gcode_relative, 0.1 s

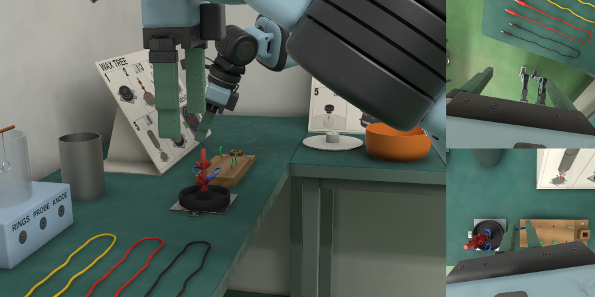R 578 -364 117, 39 -1 -92, 12 -99 6, 21. L 459 260 292, 0 0 -100, 0 -100 0, 110. Base. Camera 309 859 416, 17 -95 -26, -98 -17 -2

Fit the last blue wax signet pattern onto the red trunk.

T1 G91 G1 X3.4 Y19.9 Z3.5 A-1.0 B4.4 C3.7 S17.2
